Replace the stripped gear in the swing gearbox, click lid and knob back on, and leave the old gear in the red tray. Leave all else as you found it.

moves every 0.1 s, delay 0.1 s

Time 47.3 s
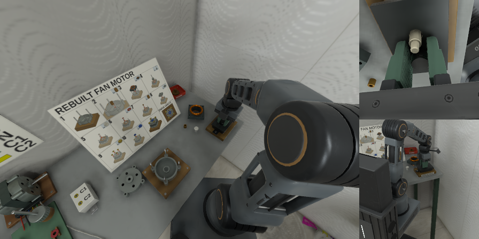C551 R552625345500600500575500434021e544535270

R500504500
R500508500
R500512500
R500516500
R500519500500500500500
R500522500
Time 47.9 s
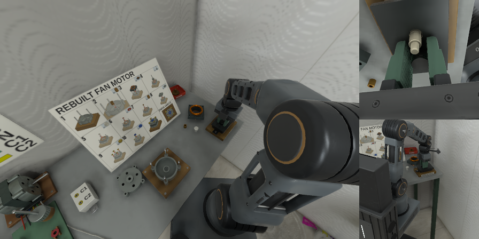C551 R552625346500600500575500434021e544535272

R500518500
R500501502
hold
hold
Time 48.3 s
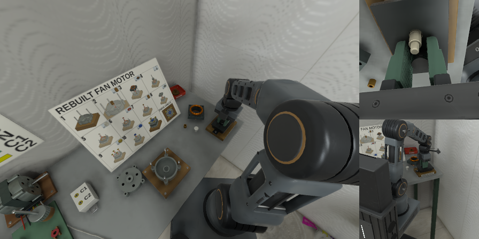C551 R552625345500600500575500434021e544535271

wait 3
R500500501
R500500500
hold
R500499500
R500498500
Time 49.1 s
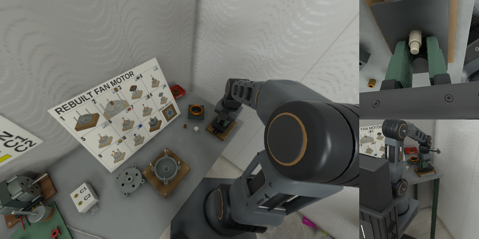C551 R552625345500600500575500434021e544535270

hold
hold
R500498500500500500516
hold
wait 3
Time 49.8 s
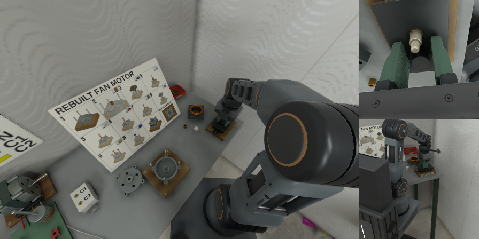C551 R552625345500600500575500434035e544535270

hold
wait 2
R497491499
R490482498500499500500
R476481496500498500500
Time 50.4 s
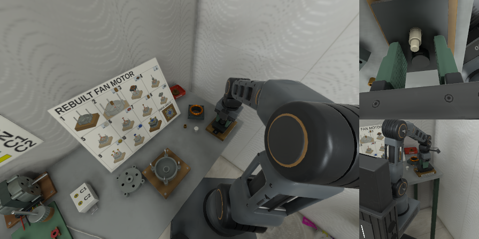C551 R552623345500600500575500434037e544535269

R464488495500497500500
R457496494500497500500
R456504493499498501500
R458513494499498501500
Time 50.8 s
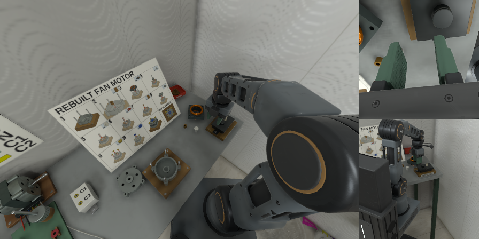C551 R538618343501600500577500437037e543534265

R462521495500498501500
R474525496500498501500
R486524498500498500500
R495516499
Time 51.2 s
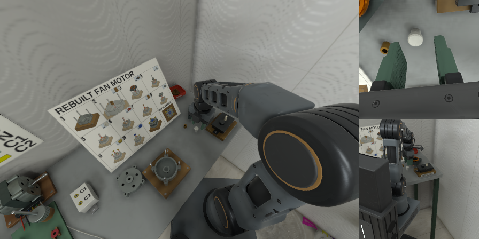C551 R523625341500600500579500439037e541535268

hold
hold
hold
R500507501
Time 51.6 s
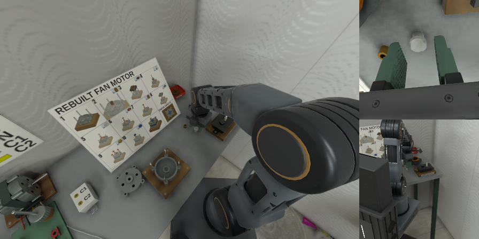C551 R521629340500600500580500440037e540535270

R500513501
R500516501
R500514501
R500509500
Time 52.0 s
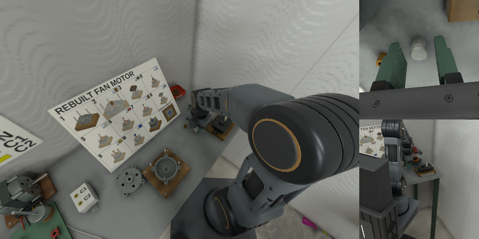C551 R521634341500600500580500440037e540535273

hold
hold
R500500500500500501462
hold
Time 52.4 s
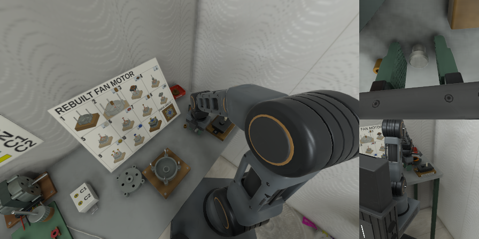C551 R521636341500600500580500440037e539536275

hold
hold
hold
hold
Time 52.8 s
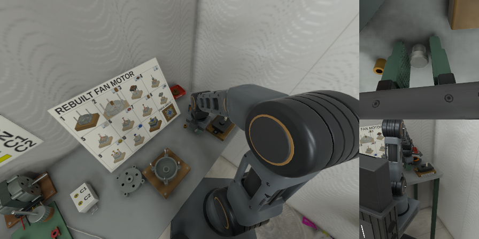C551 R521636341499600500580500440023e539535274

hold
hold
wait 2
R501486501
R505471501500501500500
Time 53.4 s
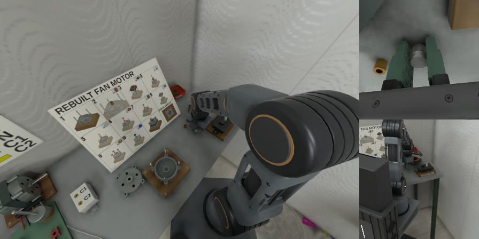C551 R522636340500600500580500440019e539535274

R516462503500502500500
R528463507500502499500
R538469510500502499500
R546477511500503500500
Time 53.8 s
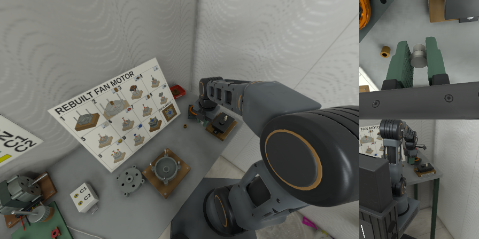C551 R530620343500600500578500438019e542534267

R550486512500503500500
R549493512500503499500
R541500510
R530506507500502499500
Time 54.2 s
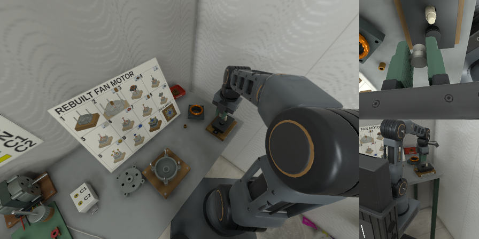C551 R550615348499600500575501434019e544534268

R517506504
hold
hold
hold
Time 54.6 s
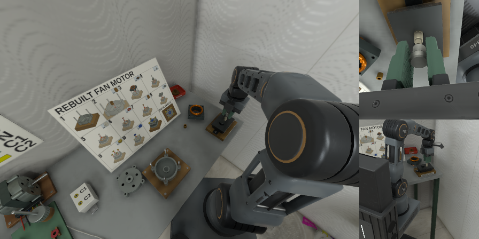C551 R556616349500600500574500433019e545535271

R499504500
R499507500500501500500
R500509500
R500509500
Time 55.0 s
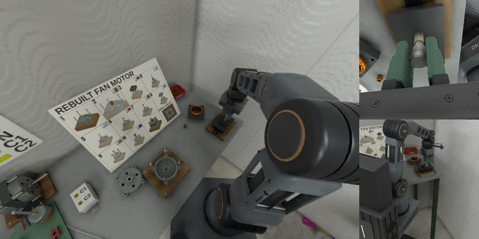C551 R556618349500600500574500433019e545535271

hold
hold
hold
R500504500
R500507500
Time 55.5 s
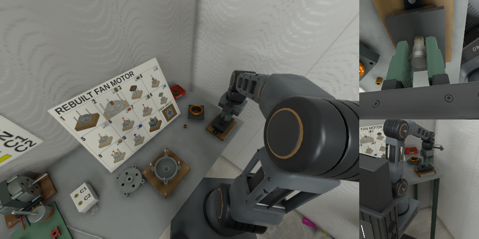C551 R556620349500600500574500433019e545535272

R500510500
R500514500
R500516500
R500518500
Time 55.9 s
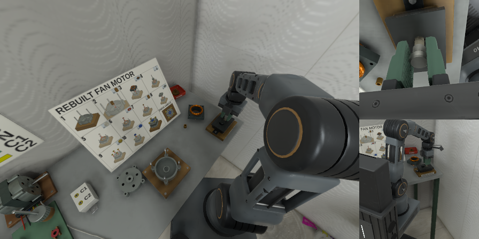C551 R556621350500600501574501433019e545535273

R500511500
R500504500
R500502500
hold
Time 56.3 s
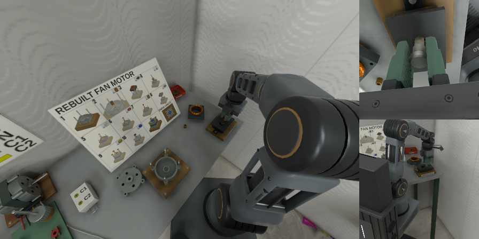C551 R556620349500600500574500433019e545535272

hold
R501500500
R501499500
R500498500
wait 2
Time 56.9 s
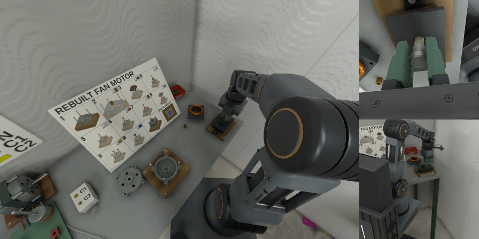C551 R556620349500600500574500433019e545535272

hold
R500501500
R500502500500500500524
R500502500
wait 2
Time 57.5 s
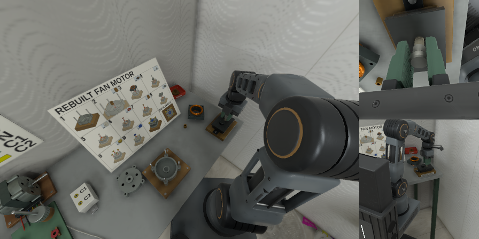C551 R556620349500600500574500433019e545535272

hold
hold
hold
hold
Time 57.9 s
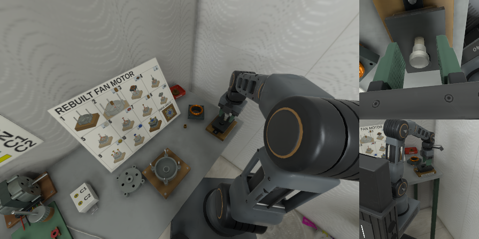C551 R556620349500600500574500433043e545535272

R500498500
R500490500
R499480499500500500526
R494472492
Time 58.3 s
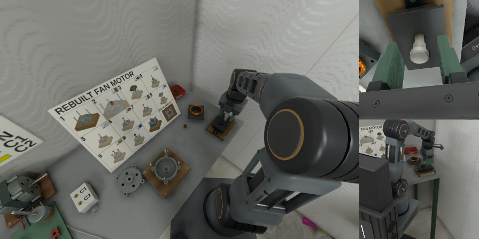C551 R556617349500600500574500433043e545535271

R487467485
R482466480
R482469479
R485474482
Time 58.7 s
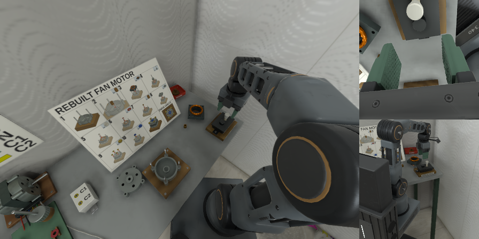C551 R550604343500600500574500433058e543534261

R488481487
R494490493
R498497498
hold
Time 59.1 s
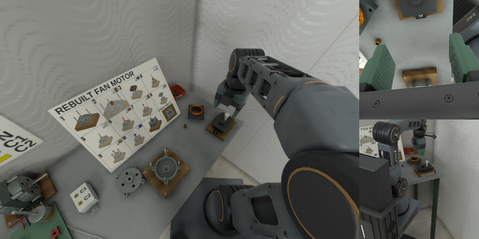C551 R546597338500600500574500433069e543534254

hold
hold
hold
hold
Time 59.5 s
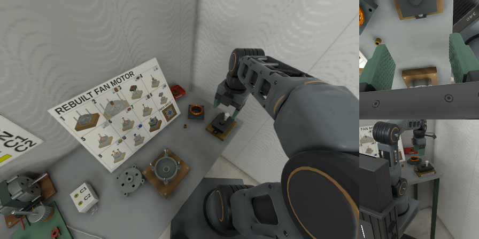C551 R546597338500600500574500433069e543534254

hold
hold
hold
hold
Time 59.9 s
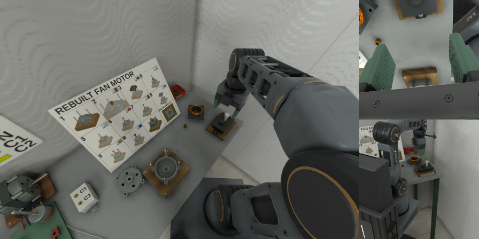C551 R546597338500600500574500433069e543534254

done
